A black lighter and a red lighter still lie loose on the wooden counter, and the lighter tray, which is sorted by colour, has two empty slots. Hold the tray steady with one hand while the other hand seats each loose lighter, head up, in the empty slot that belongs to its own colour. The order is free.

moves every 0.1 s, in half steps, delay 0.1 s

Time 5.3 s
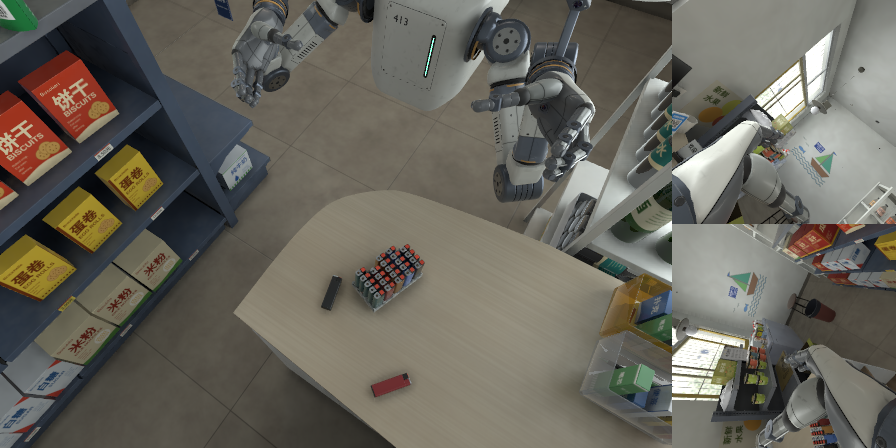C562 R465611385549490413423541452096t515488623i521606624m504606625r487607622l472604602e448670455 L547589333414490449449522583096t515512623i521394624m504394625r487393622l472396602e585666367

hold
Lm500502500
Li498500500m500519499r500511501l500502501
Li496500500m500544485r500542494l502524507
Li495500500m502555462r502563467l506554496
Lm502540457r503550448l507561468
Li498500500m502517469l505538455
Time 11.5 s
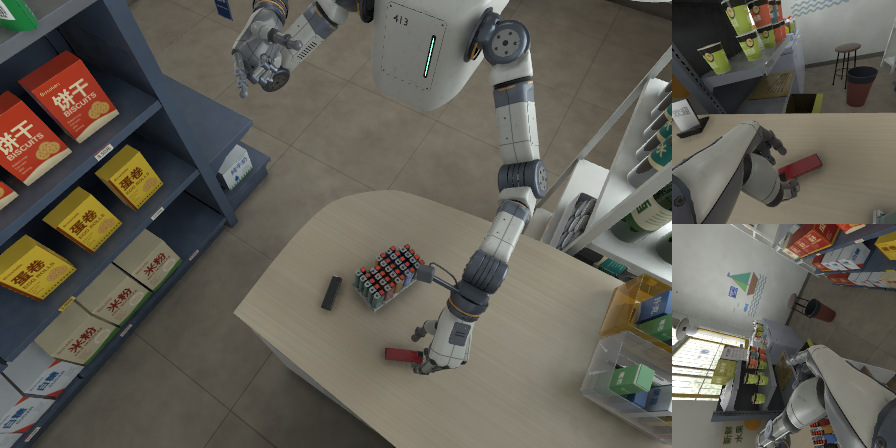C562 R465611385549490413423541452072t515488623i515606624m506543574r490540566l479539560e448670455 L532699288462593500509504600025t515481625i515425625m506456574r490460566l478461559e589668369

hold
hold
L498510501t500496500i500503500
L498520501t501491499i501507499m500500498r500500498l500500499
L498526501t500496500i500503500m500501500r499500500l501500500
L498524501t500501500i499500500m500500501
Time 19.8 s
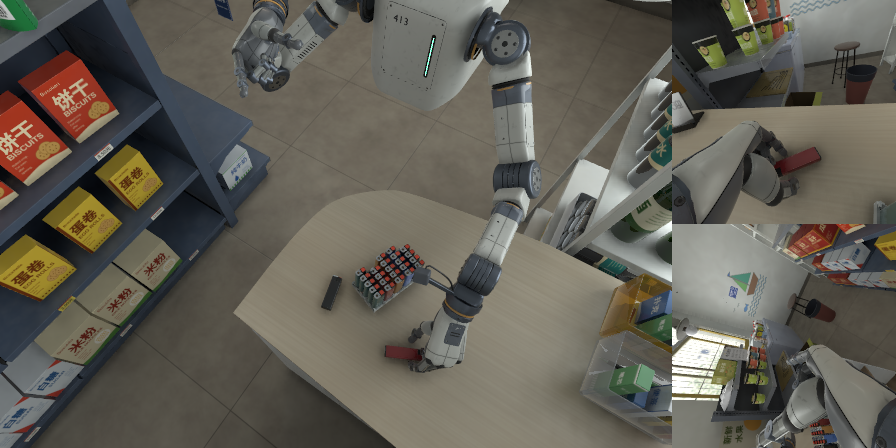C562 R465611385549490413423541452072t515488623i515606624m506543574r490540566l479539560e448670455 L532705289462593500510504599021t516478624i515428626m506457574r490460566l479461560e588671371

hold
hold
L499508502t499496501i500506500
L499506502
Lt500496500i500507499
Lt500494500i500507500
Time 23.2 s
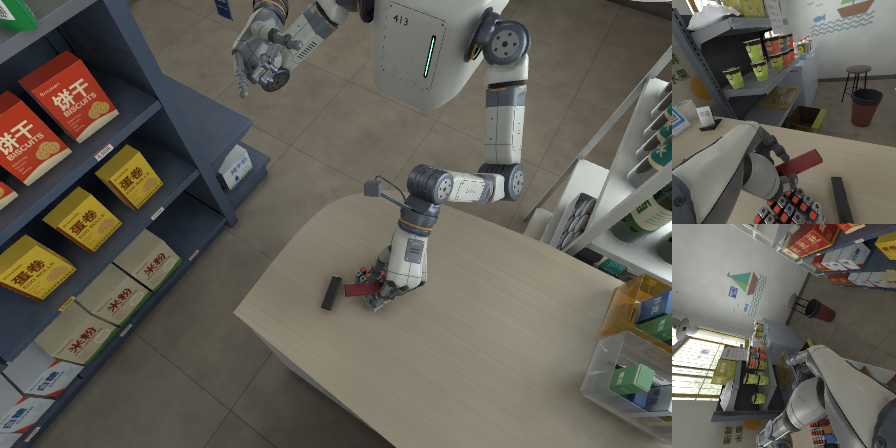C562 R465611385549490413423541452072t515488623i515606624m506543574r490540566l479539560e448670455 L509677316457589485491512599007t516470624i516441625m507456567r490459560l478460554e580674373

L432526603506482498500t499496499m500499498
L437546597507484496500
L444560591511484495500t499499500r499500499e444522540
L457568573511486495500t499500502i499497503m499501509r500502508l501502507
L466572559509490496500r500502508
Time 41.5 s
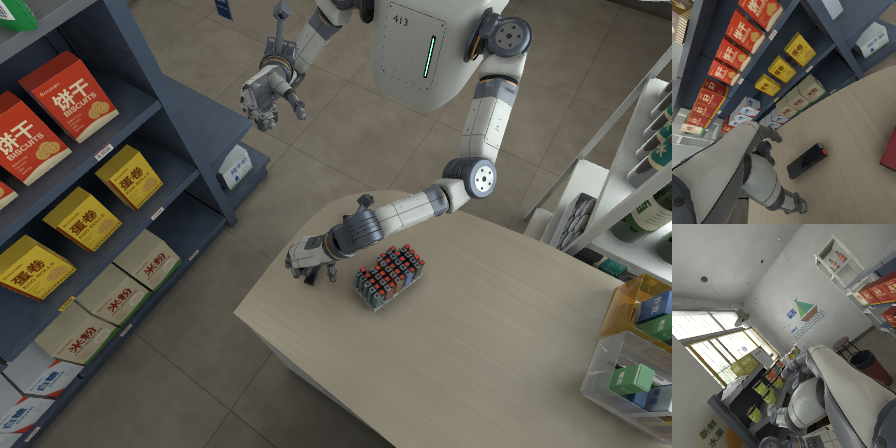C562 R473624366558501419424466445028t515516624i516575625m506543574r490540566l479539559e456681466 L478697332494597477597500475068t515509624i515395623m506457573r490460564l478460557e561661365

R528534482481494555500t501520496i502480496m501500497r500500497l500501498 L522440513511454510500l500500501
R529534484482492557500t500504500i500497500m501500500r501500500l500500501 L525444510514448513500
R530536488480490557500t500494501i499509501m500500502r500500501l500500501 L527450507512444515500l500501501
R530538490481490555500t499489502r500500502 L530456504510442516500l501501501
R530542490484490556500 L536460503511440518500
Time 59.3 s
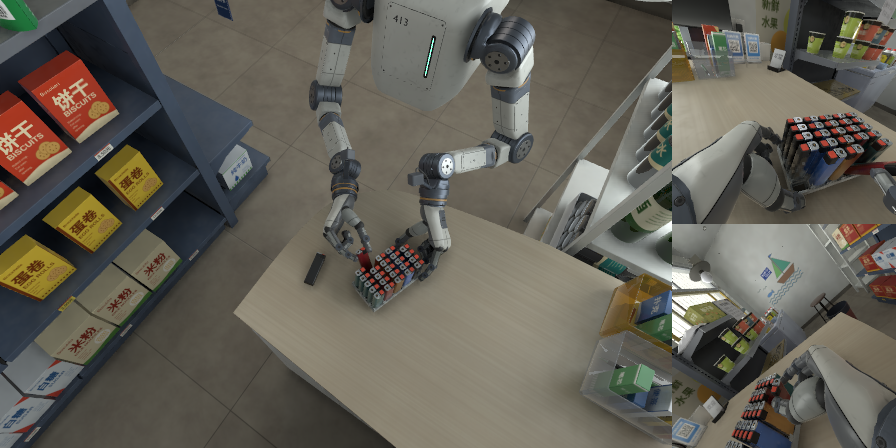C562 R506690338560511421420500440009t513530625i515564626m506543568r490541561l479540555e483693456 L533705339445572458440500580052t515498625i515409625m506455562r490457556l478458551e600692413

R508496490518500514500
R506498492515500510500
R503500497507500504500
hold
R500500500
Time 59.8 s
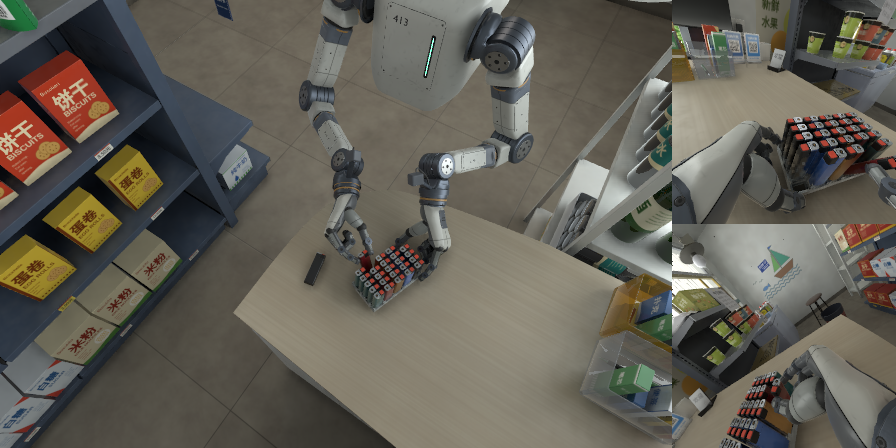C562 R507690337558523422420501440009t513530625i515564626m506543568r490541561l479540555e477690452 L533705339445572458440500580052t515498625i515409625m506455562r490457556l478458551e600692413

R499498498502500501500
R506494490513500511500
R512492484525500518500e466466451
R514494484530500521500
R511498487528500520500
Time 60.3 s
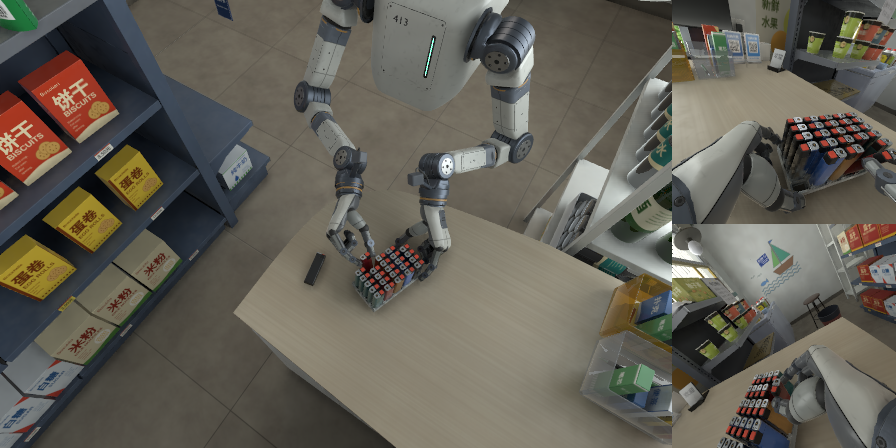C562 R509690335555537426420500440009t513530625i515564626m506543568r490541561l479540555e472684444 L533705339445572458440500580052t515498625i515409625m506455562r490457556l478458551e600692413

R508500492520498513500
R503506497510498508500
R500510500502500501500
R500512500
R500512500499500498500
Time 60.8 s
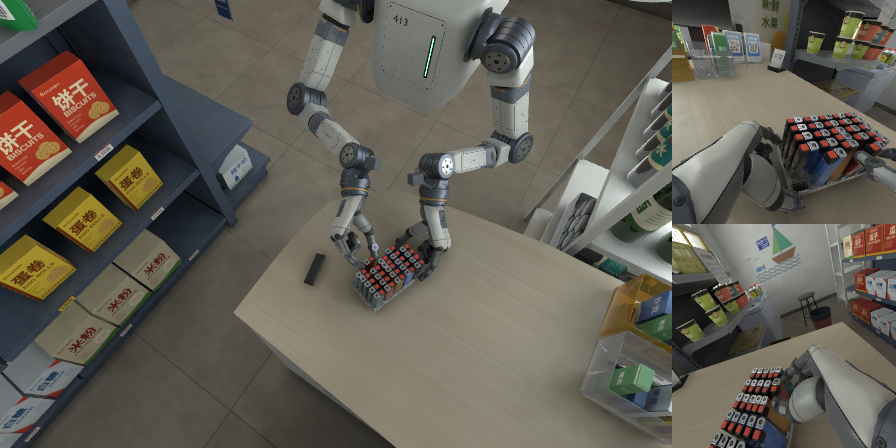C562 R510691334552550431420500440009t515530625i515564626m506543568r490541561l479540555e472682440 L533705339445572458440500580052t515498625i515409625m506455562r490457556l478458551e600692413

Rt501505499
R500500500t501502500
Rt500501501i500499501m500500506r500499506l500499505
Rt500501501
Rt500502501i500498501
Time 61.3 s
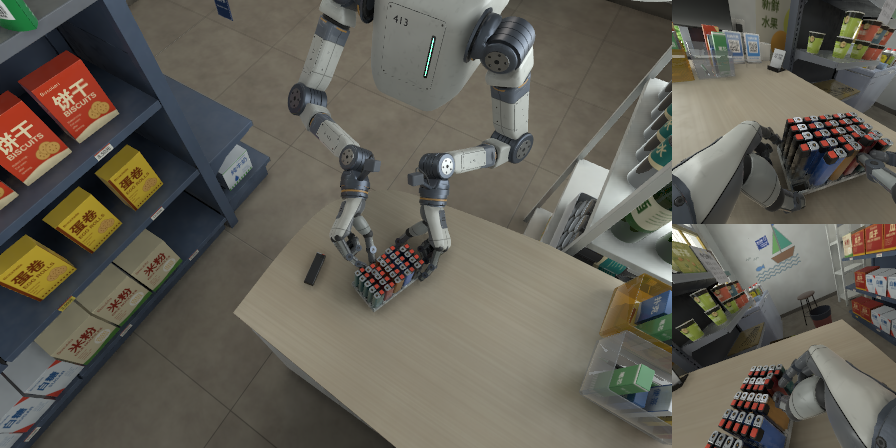C562 R510692334552550431420500440000t515536624i516559625m507543572r490540564l479539557e472682440 L533705339445572458440500580052t515498625i515409625m506455562r490457556l478458551e600692413

Rt500504500i500496500
Rt500505500i501495500
R497498505t500486500i499512500
R489494513t500482500i499516500
R485488514501500498500
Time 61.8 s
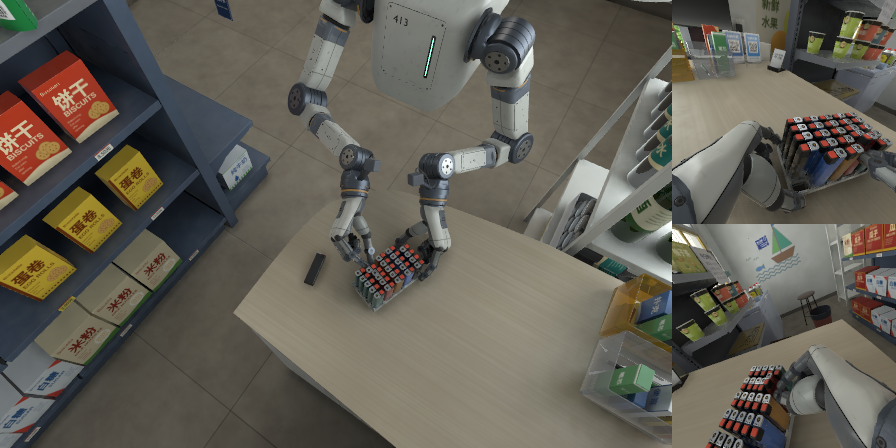C562 R510692334552550431420500440000t515538625i516557626m506543574r490540566l479539560e472682441 L533705339445572458440500580052t515498625i515409625m506455562r490457556l478458551e600692413

R488478509504500493500
R492474500508500490500
R495476495508500490500
R498482492506500492500
R502490493
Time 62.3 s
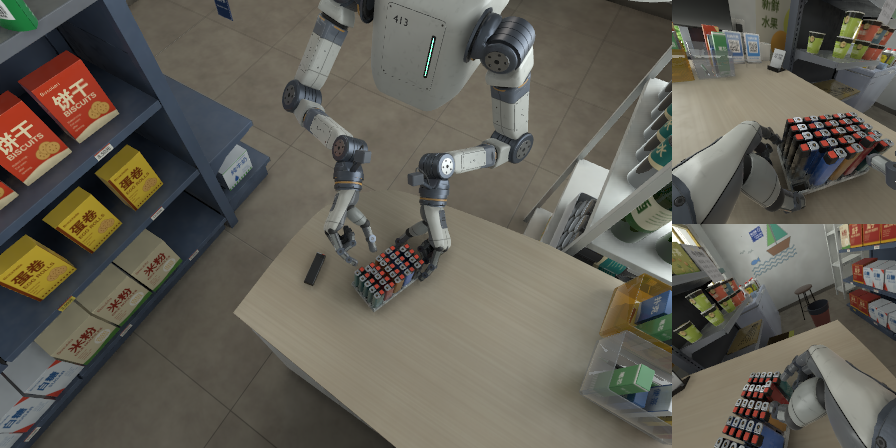C562 R507687336555550433420508441020t515522624i515571626m506543574r490540566l479539560e469680440 L533705339445572458440500580052t515498625i515409625m506455562r490457556l478458551e600692413

R503496495
hold
hold
R504500491e500492492
R509502481
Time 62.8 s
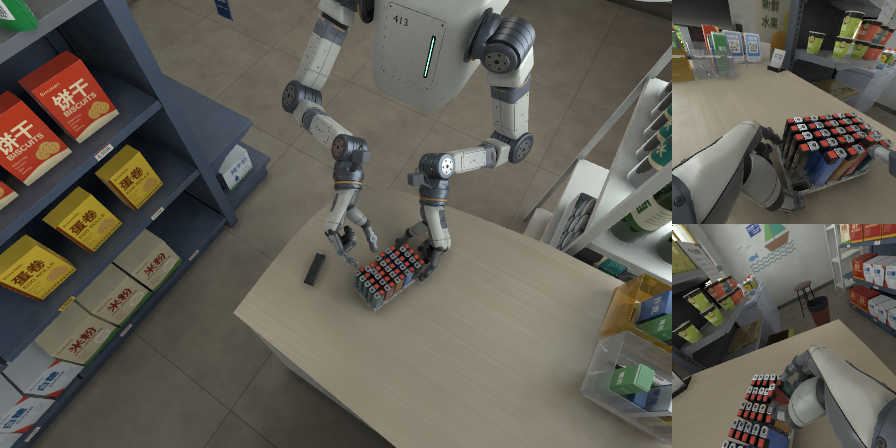C562 R507685335556550434420510441020t515522624i515571626m506543574r490540566l479539560e469679439 L533705339445572458440500580052t515498625i515409625m506455562r490457556l478458551e600692413

R513502480
R515502486
R515500494
R513500503
R512502507
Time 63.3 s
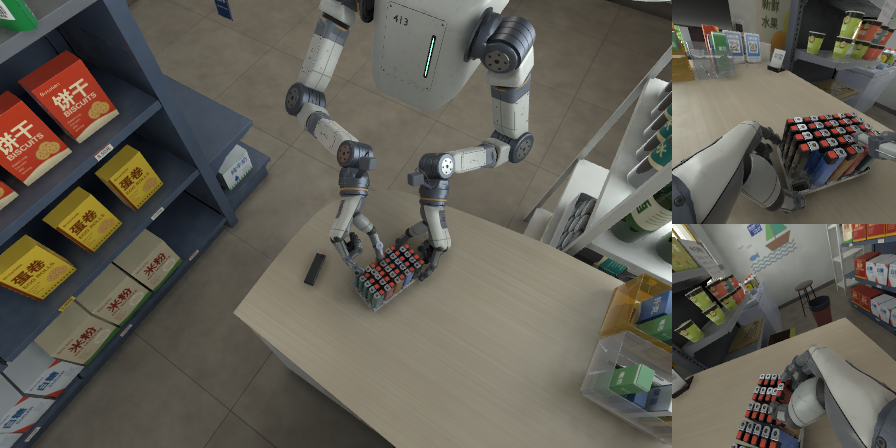C562 R511685331556550434420510441020t515522624i515571626m506543574r490540566l479539560e472678435 L533705339445572458440500580052t515498625i515409625m506455562r490457556l478458551e600692413

R513502509
R512500507
R512500505
hold
hold
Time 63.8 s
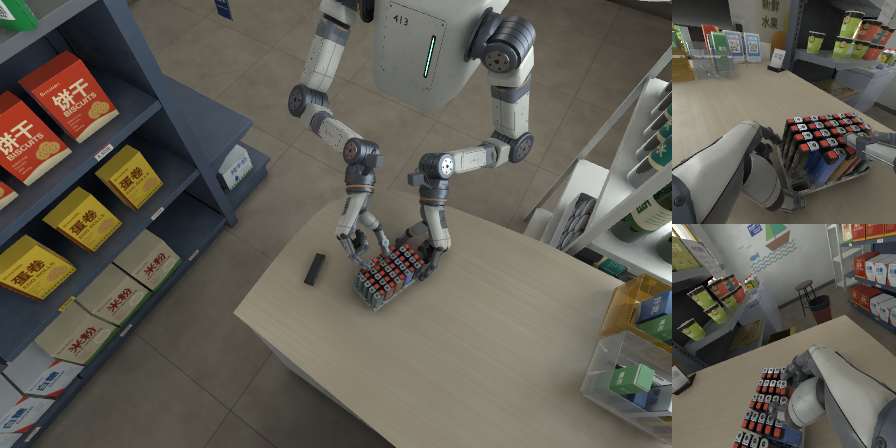C562 R514686333556550433420510441020t515522624i515571626m506543574r490540566l479539560e473679436 L533705339445572458440500580052t515498625i515409625m506455562r490457556l478458551e600692413

R493498498
R486496495
R481496497
R481496499
R490496501
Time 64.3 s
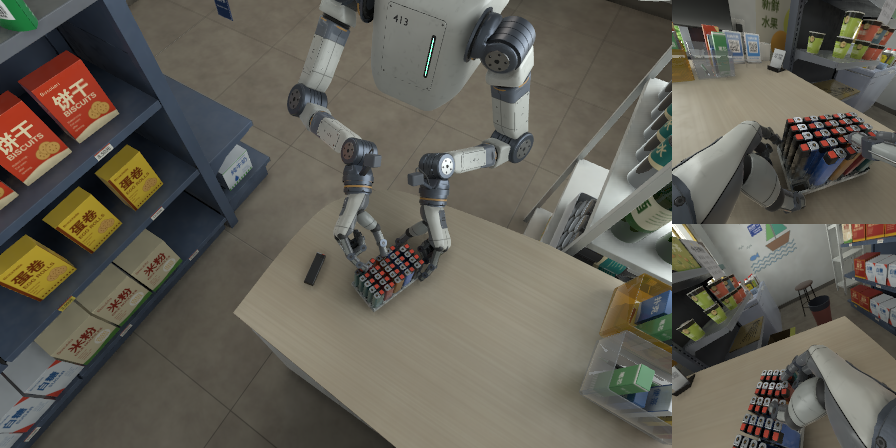C562 R511685332556550434420510441020t515522624i515571626m506543574r490540566l479539560e472679436 L533705339445572458440500580052t515498625i515409625m506455562r490457556l478458551e600692413

hold
hold
R501500518
R505500534e487508522
R513504534
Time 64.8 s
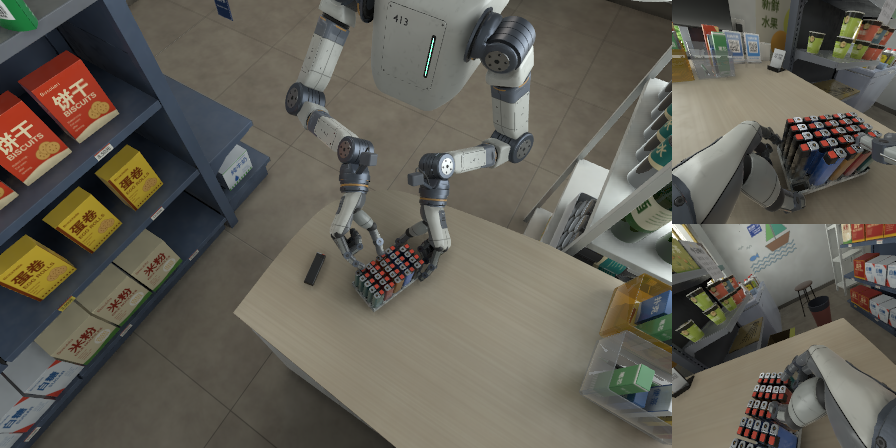C562 R511685335556550433420510441020t515522624i515571626m506543574r490540566l479539560e470679439 L533705339445572458440500580052t515498625i515409626m506455562r490457556l478458551e600692413

R516510523
R517510508
R513506494
R509502487
R503500489
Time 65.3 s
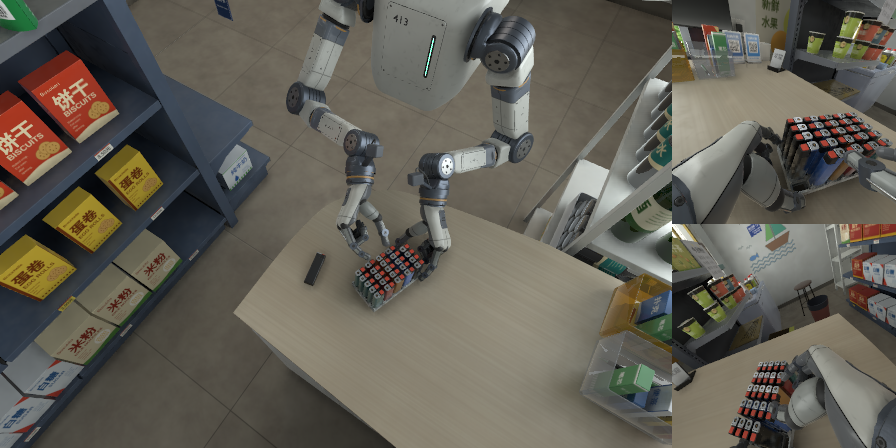C562 R514686338556550434420510441020t515522624i515571626m506543574r490540566l479539560e472681440 L533705339445572458440500580052t515498625i515409626m506455562r490457556l478458551e600692413

R502500491
R502500493
R499500498
R495500503
R490498509
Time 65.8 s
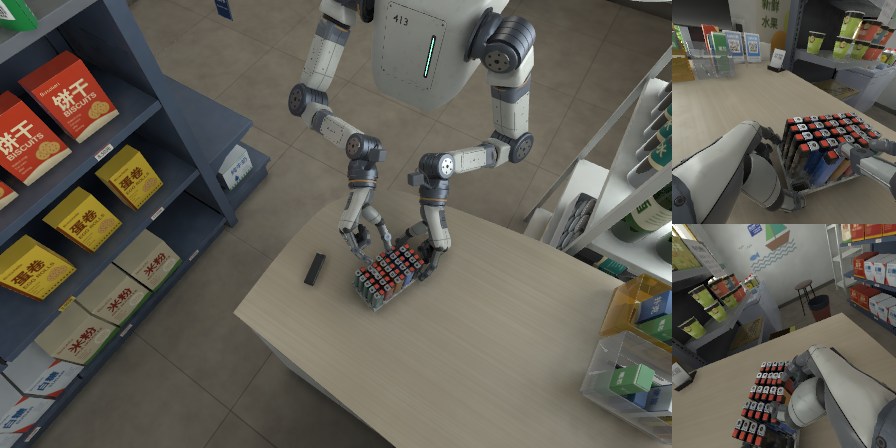C562 R515686337556550434420510441020t515522624i515571626m506543574r490540566l479539560e472681439 L533705339445572458440500580052t515498625i515409626m506455562r490457556l478458551e600692413

R487496512
R485496512
R483496513
hold
hold
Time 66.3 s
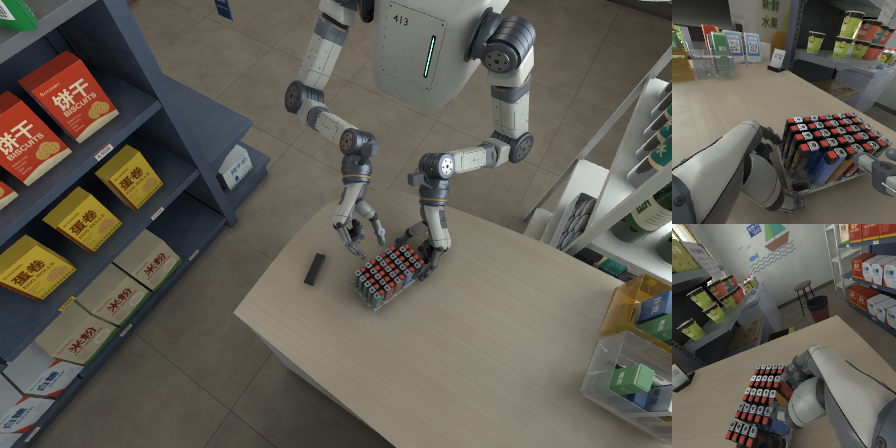C562 R511685339556550434420510441020t515522624i515571626m506543574r490540566l479539560e470681441 L533705339445572458440500580052t515498625i515409626m506455562r490457556l478458551e600692413

R500500500
hold
R498500501t500497500i500504500
R495496503495496503500
R490494509489492507500
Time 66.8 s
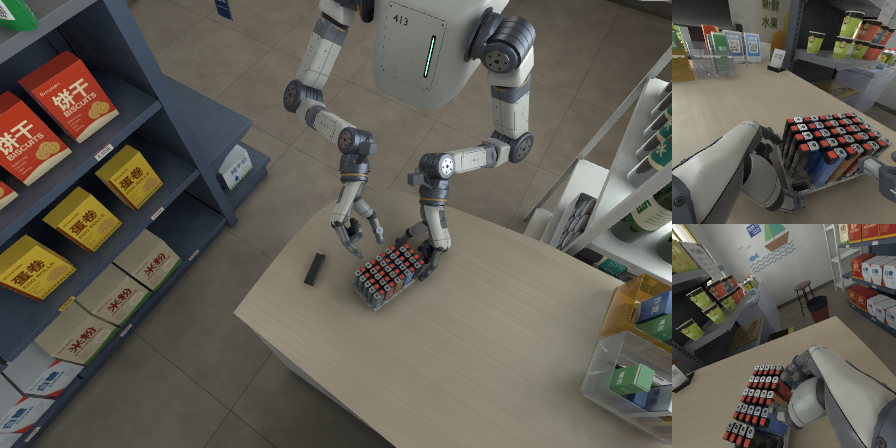C562 R510685340556550434420510440023t515521624i515573626m506543574r490540566l479539560e469681442 L533705339445572458440500580052t515498625i515409626m506455562r490457556l478458551e600692413

R487492507481488515500e473496524
R486492504473484524500e470496527
R486492502467478532500
R486492502465474538500
R485492500464474545500
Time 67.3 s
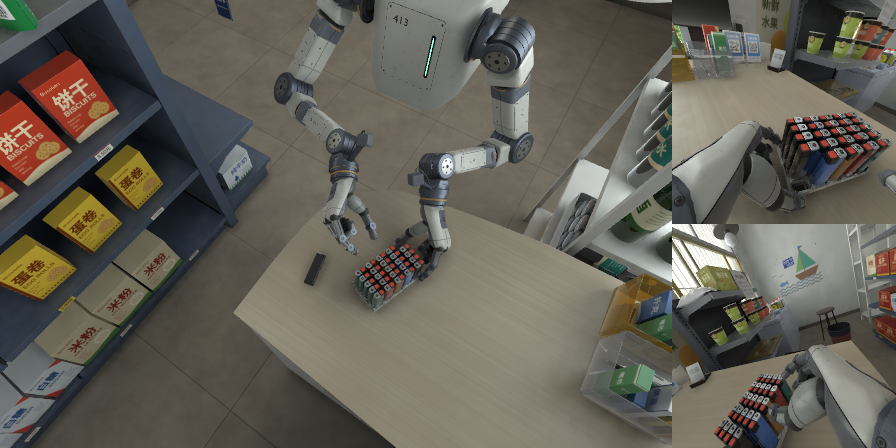C562 R507683341557545431435474429025t515519624i515575626m506543574r490540566l479539560e461680449 L533705339445572458440500580052t515498625i515409626m506455562r490457556l478458551e600692413

R485496500467474548500
R486498502470474549500
R488498501472474551500
R487498499476476552500
R487500499479476553500
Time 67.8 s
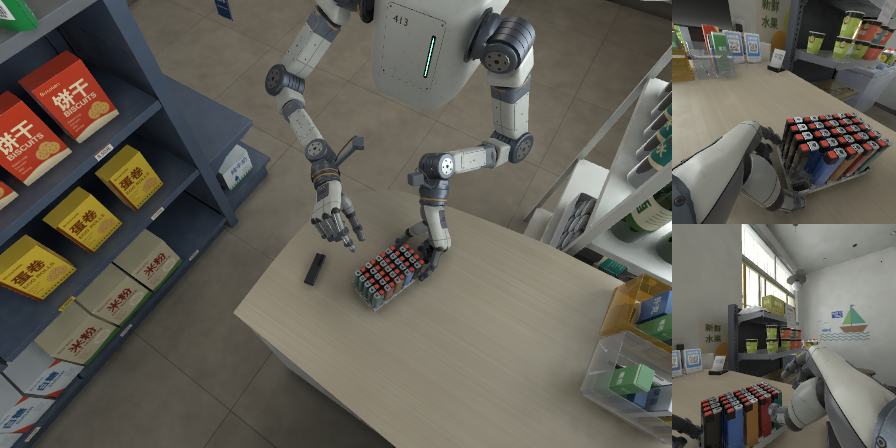C562 R503682341552551431471435430025t515519624i515575626m506543574r490540566l479539560e457678452 L533705339445572458440500580052t515498625i515409626m506455562r490457556l478458551e600692413

R488504501481476555500
R488508501486476556500
R485508500490474556500
R485510500492474556500
R484512500494476557500
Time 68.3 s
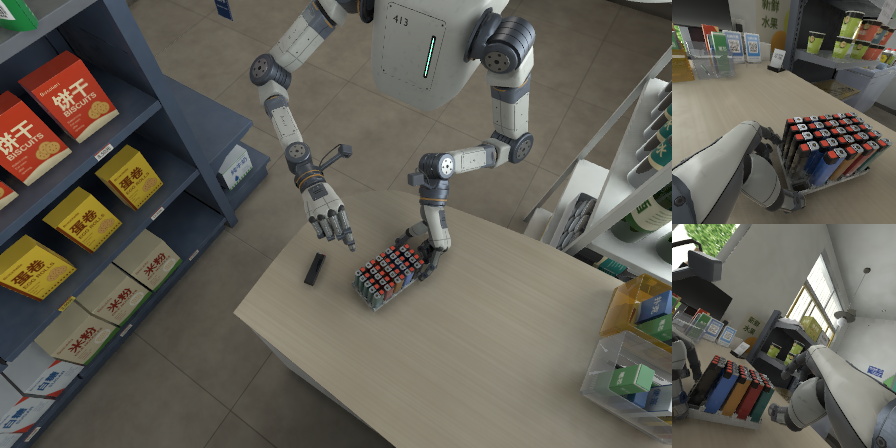C562 R499685341538564434525424440025t515519624i515575626m506543574r490540566l479539560e450669449 L533705339445572458440500580052t515498625i515409626m506455562r490457556l478458551e600692413

R482516503496478557500
R480516503501476558500e476430473
R480520501505476559500
R477522500507478558500
R478524502509478558500
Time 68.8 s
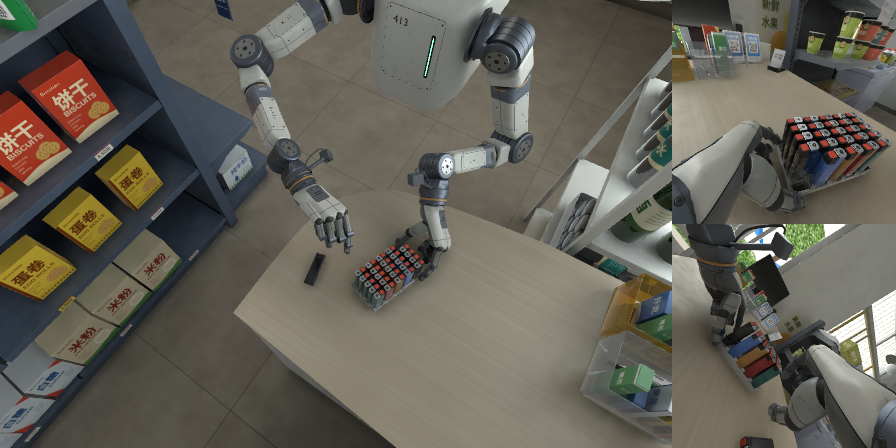C562 R492691342514578439573450453025t515519624i515575626m506543574r490540566l479539560e443651442 L533705339445572458440500580052t515498625i515409626m506455562r490457556l478458551e600692413

R476524504512480553500
R476524502512484546500
R480524501512488536500
R484522502510490530500
R488520503508494521500
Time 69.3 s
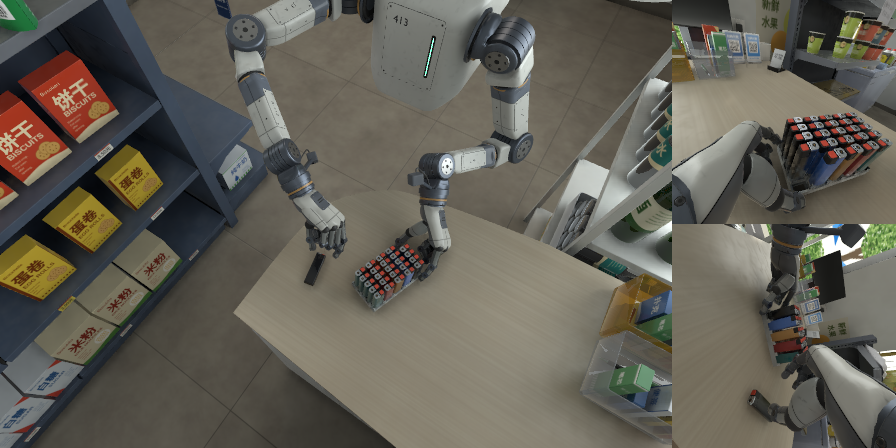C562 R485697343487584447593491463025t515519624i515575626m506543574r490540566l479539560e445633433 L533705339445572458440500580052t515498625i515409626m506455562r490457556l478458551e600692413

R494518502503496512500
R498512501501498504500
hold
hold
R498512499t500501500i500499500
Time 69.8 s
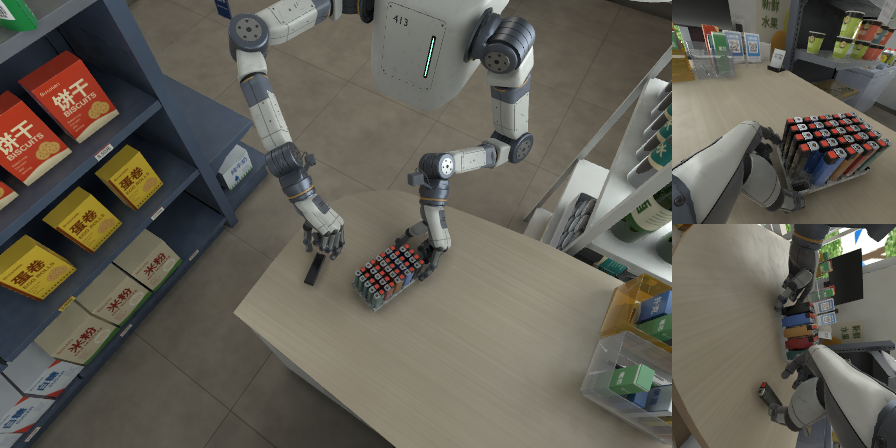C562 R483700343482584448594498466025t515519624i515575626m506543574r490540566l479539560e447630431 L533705339445572458440500580052t515498625i515409626m506455562r490457556l478458551e600692413

R496524499t500506499i500495499m500500499r500500499l500500499
R498530499t500502500i500497500m499500500l501500500
R498526499t500505499i500495499m500500499l500500499
R498522499t500499500i500501500m500500501l500500501
R498512499i500501500
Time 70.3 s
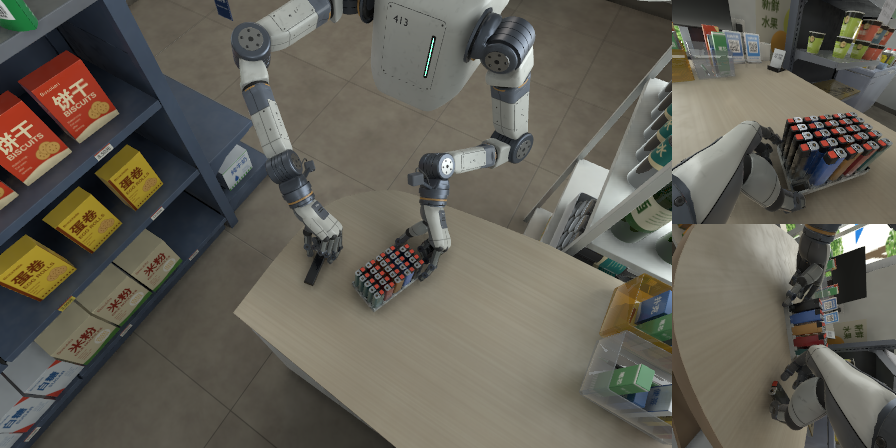C562 R482706343483584448594498466019t515524624i515570625m506543574r490540566l479539559e447635430 L533705339445572458440500580052t515498625i515409626m506455562r490457556l478458551e600692413

R500506500m500500501r500500501
Rt501497501
R498506501
Rt502497501l500500499
Rt502502501i500496500
Rt501503501
R498504501t501503500
Rt501505500i499496500
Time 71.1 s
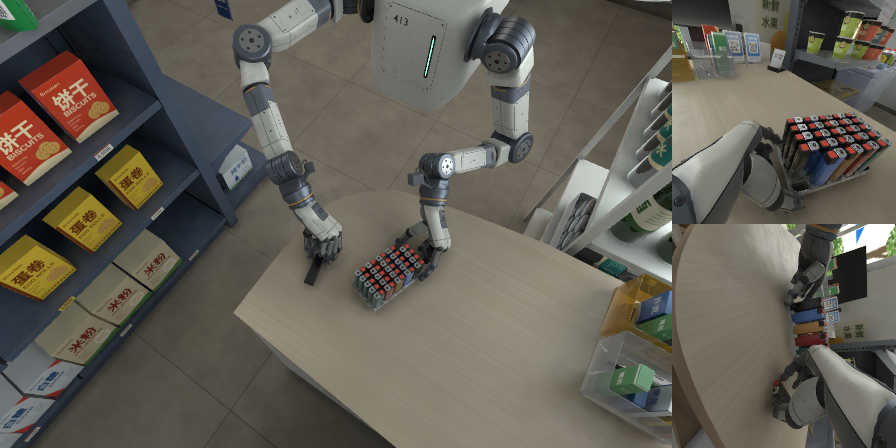C562 R482707343482583448594499466016t513525624i516569625m506543574r490540566l478539559e447636430 L533705339445572458440500580051t515498625i515409626m506455562r490457556l478458551e600692413

Rt502505500
Ri500496500
Rt502505500i500495500
Rt502506500
Rt502502500i500499500
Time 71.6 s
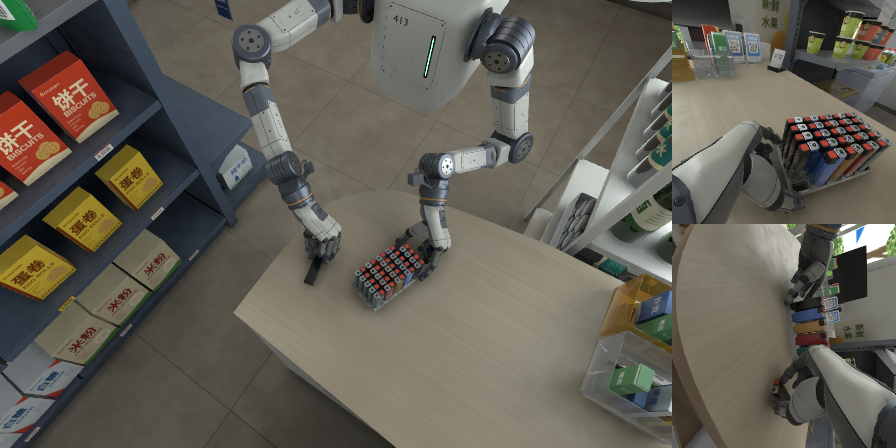C562 R482707343482584448594499466011t513528625i515565626m506543574r490540566l478539559e447636430 L533705339445572458440500580051t515498625i515409626m506455562r490457556l478458551e600692413

Rt503506498i501495498m500500498r500500498l501500499
Rm500500497r500500497l501500497
Rt503508499i501494499m500500497
Rt503508499m500500497r500500497l500500498
Rm500500497r500500497l500501498
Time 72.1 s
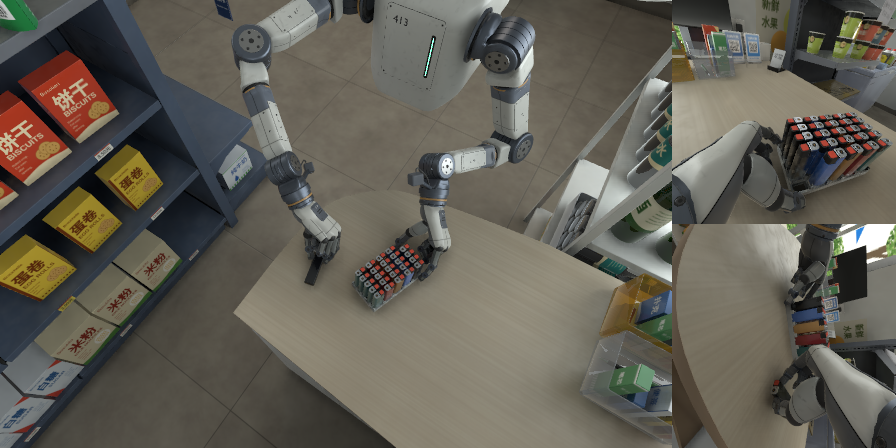C562 R482707343482584448594498466010t513529625i515563625m506543572r491540564l479539557e447636430 L533705339445572458440500580051t515498625i515409626m506455562r490457556l478458551e600692413

Rm500500497
hold
Rm500500498r499501499l500501499
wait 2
R502502501
R502498501
R502492501
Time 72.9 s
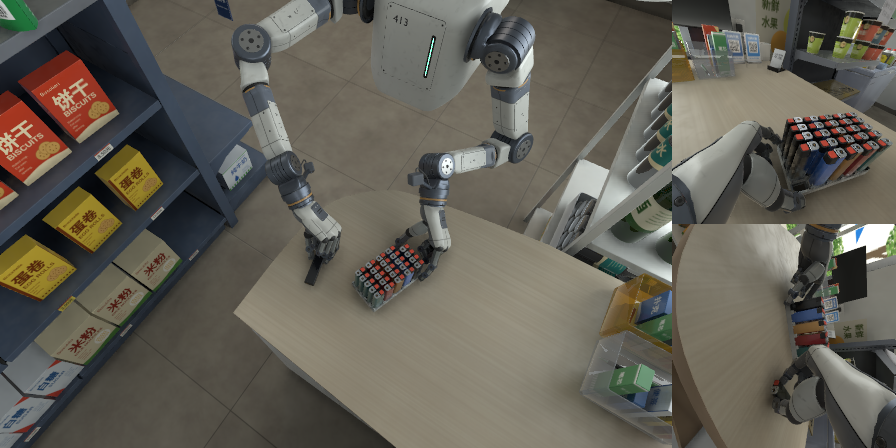C562 R482707343482584448594498466010t513529625i515564626m507544567r490541560l478541554e447636430 L533705339445572458440500580052t515498625i515409626m506455562r490457556l478458551e600692413

R500488500t502506499i500495499r500501499
R500484500t501506498r500501500
R500484500t500506498m500500501
R500488500
hold
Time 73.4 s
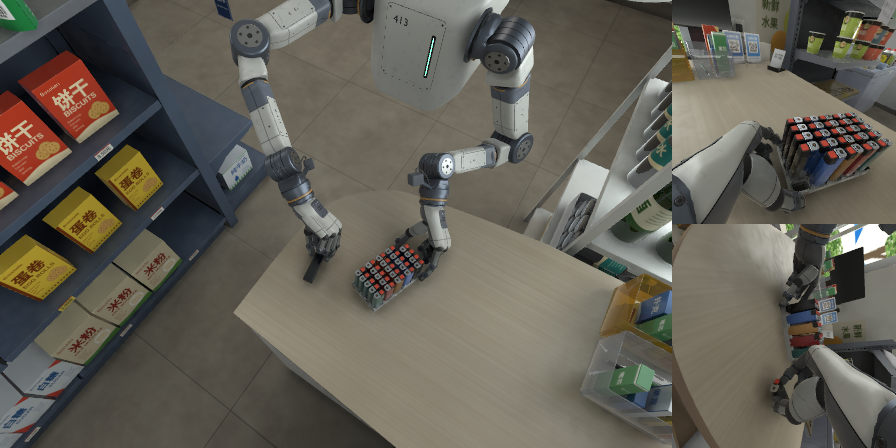C562 R482703343483584448594498466009t515530624i515564626m507544568r490541560l478541554e447633431 L533705339445572458440500580052t515498625i515409626m506455562r490457556l478458551e600692413

R500500500
hold
hold
R504494501501502496500
R509486502499506490500
R515482502497510482500
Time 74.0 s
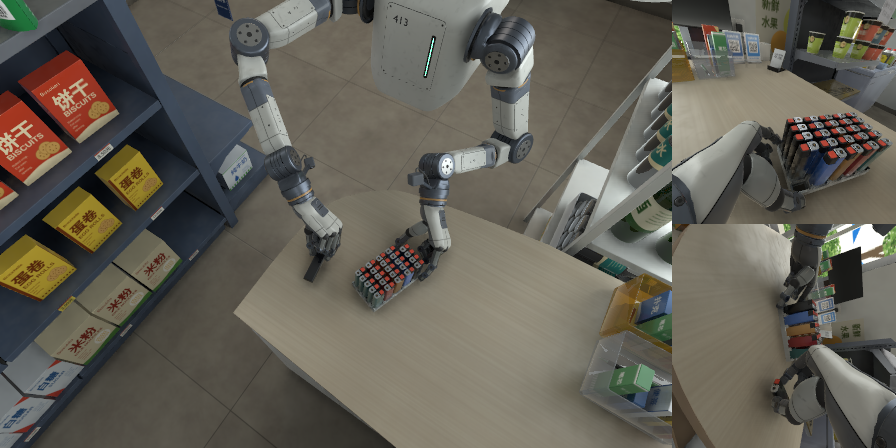C562 R483702343484584449593496465009t515530624i515564626m507544568r490541560l478541554e447633431 L533705339445572458440500580052t515498625i515409626m506455562r490457556l478458551e600692413

R520482505497514474500
R527482507500518467500t499505499i501494498l501499501
R531482506500520461500
R531482506499520459500
R529482507499520457500
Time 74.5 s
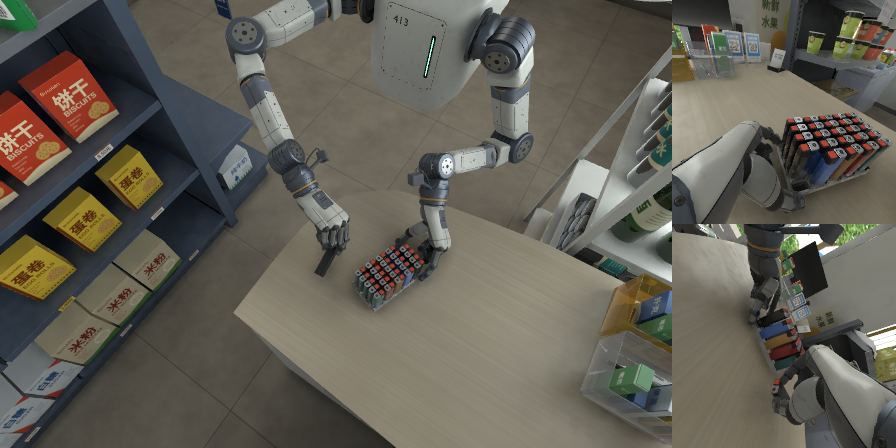C562 R490697344501586449582471451010t513529625i515564625m507544568r490541561l479540555e444635435 L533705339445572458440500580052t515498625i515409626m506455562r490457556l478458551e600692413

R529482507499520457500
R527484509501520456500
R525482508501520456500
R521484509501520458500
R519486508503520458500
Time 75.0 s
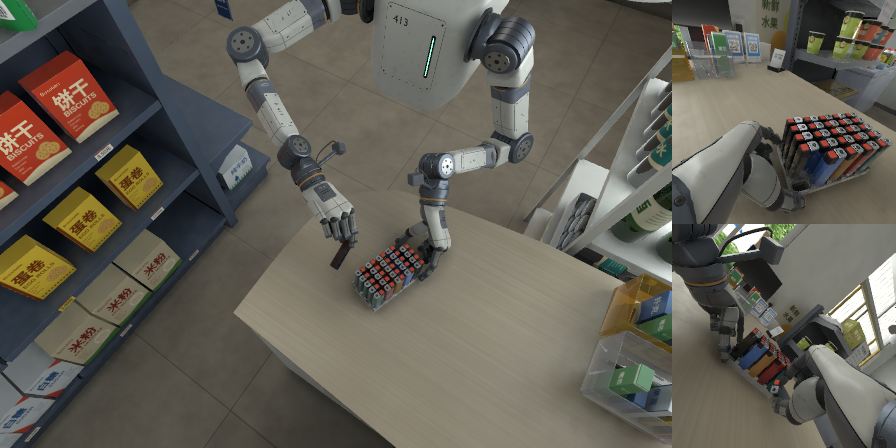C562 R499692347525582448553443437010t513529625i515564625m507544568r490541561l479540555e442645441 L533705339445572458440500580052t515498625i515409626m506455562r490457556l478458551e600692413

R519484508503520456500
R519484508503520456500
R517486510503520458500
R513488509505518457500
R512488507505518457500e514542523
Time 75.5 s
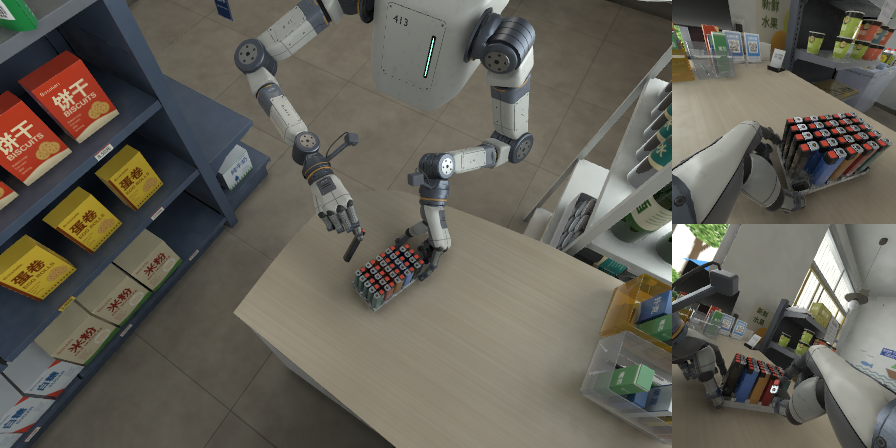C562 R505687349547568444510432427010t513529625i515564625m507544568r490541561l479540555e444660450 L533705339445572458440500580052t515498625i515409626m506455562r490457556l478458551e600692413

R513490509505520457500
R513490509505520457500
R508492508505520457500
R506494509507520457500
R506496509508520459500
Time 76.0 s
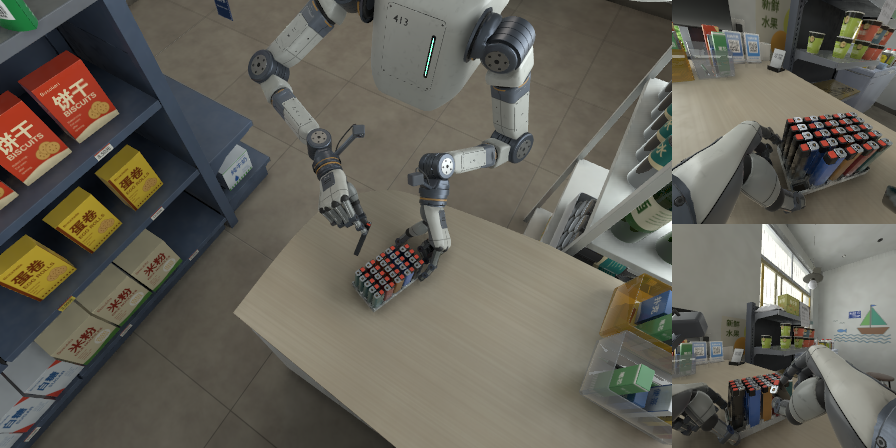C562 R508684351559552438474440425010t513529625i515564625m507544568r490541561l479540555e448669454 L533705339445572458440500580052t515498625i515409626m506455562r490457556l478458551e600692413

R506496509508522459500
R506498509508522459500e529534517
R504502509508522459500
R504502509508522459500
R503506512510522460500
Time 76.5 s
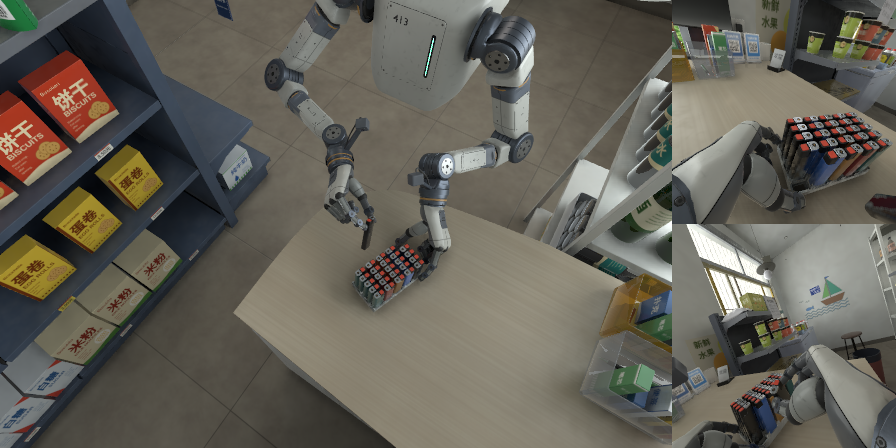C562 R510683353562534429439463430010t513529625i515564625m507544568r490541561l479540555e456679460 L533705339445572458440500580052t515498625i515409626m506455562r490457556l478458551e600692413

R504506509509520464500
R504508507510518468500
R505510505507516473500
R504510501505512480500e523514500
R504510499505508486500
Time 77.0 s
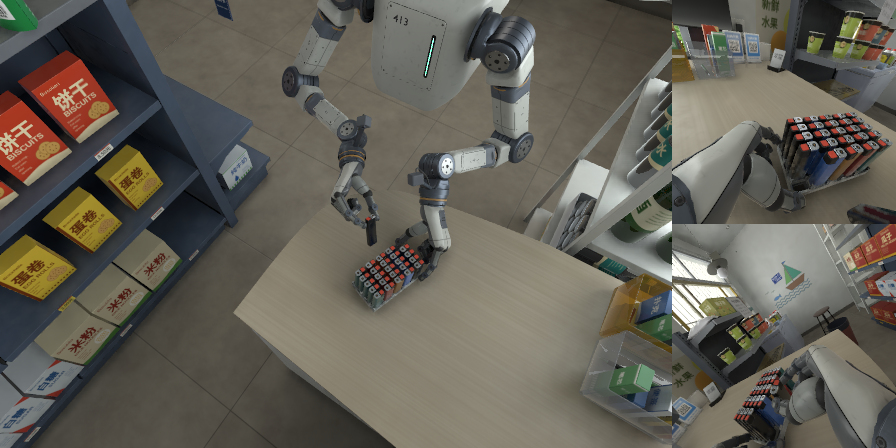C562 R511684355557521421420491440010t513529625i515564625m507544568r490541561l479540555e467688463 L533705339445572458440500580052t515498625i515409626m506455562r490457556l478458551e600692413

R503510497504506493500
hold
hold
hold
R520504497498498492500
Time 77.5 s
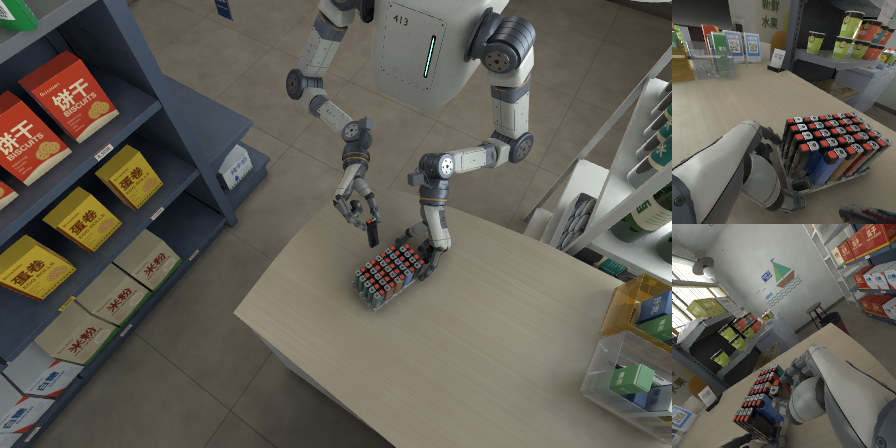C562 R511685354555521419418495442010t513529625i515564625m507544568r490541561l479540555e468688463 L533705339445572458440500580052t515498625i515409626m506455562r490457556l478458551e600692413

R537508492496498485500
R545510490495498483500
R541510491496498485500
R527510493497498490500e540514502
R514508492e530510503
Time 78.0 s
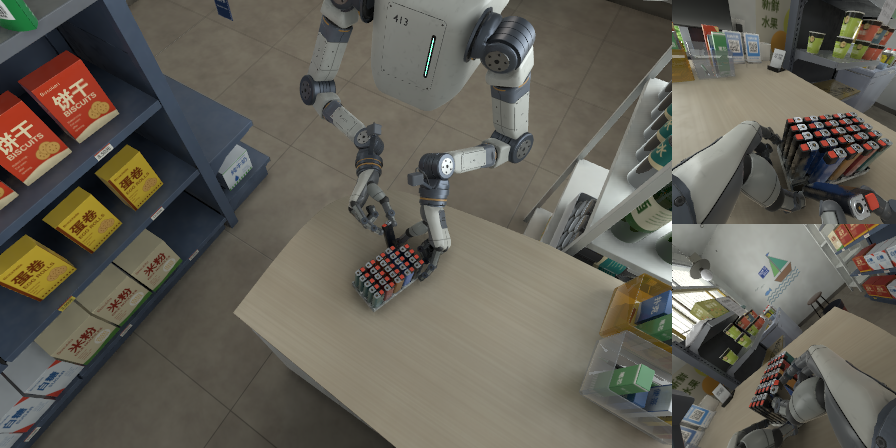C562 R521687352559511420419504441010t513529625i515564625m507544568r490541561l479540555e477692462 L533705339445572458440500580052t515498625i515409626m506455562r490457556l478458551e600692413

R508508490
R506508490
hold
hold
hold
R500504500498500501500
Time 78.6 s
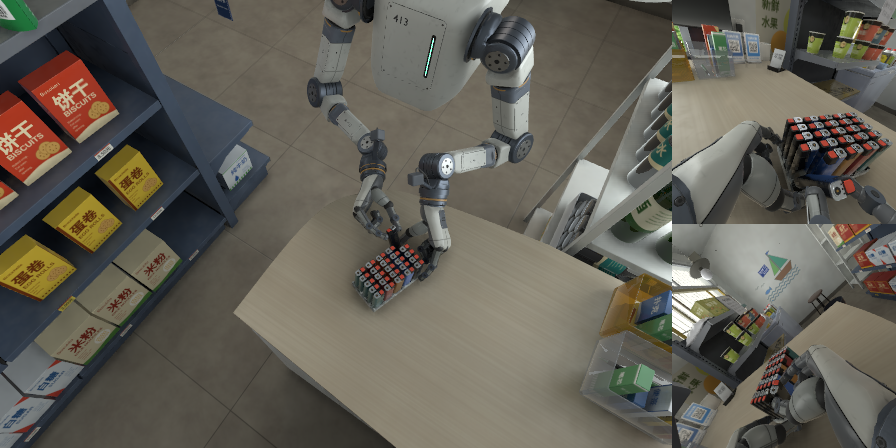C562 R523688351559511420420504441010t513529625i515564625m507544568r490541561l479540555e482693462 L533705339445572458440500580051t515498625i515409626m506455562r490457556l478458551e600692413

R500506500
R498506501498500501500
R498504501
R499506502
R499504502502500501500
